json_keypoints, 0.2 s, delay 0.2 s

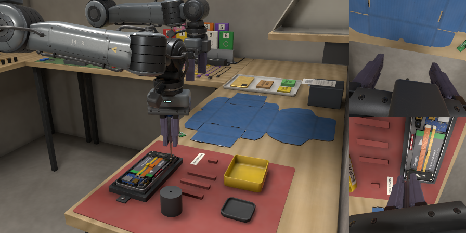R 423 -114 74, 0 0 -100, -95 -32 0, 12. L 330 260 140, 0 0 -100, 0 -100 0, 94. Base. Camera 765 -754 426, -42 83 -37, 89 45 -2
{"right": {"points": [422.7, -114.0, 194.4, 438.2, -108.8, 74.4, 407.9, -119.0, 74.3]}, "left": {"points": [330.4, 260.1, 260.3, 330.3, 203.0, 140.3, 330.3, 317.0, 140.3]}, "base": [0.0, 0.0, 0.000]}

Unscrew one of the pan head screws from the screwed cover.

{"right": {"points": [424.1, -113.5, 194.3, 433.3, -118.3, 74.4, 415.6, -108.7, 74.3]}, "left": {"points": [330.2, 260.1, 260.1, 330.1, 203.0, 140.1, 330.1, 317.0, 140.0]}}
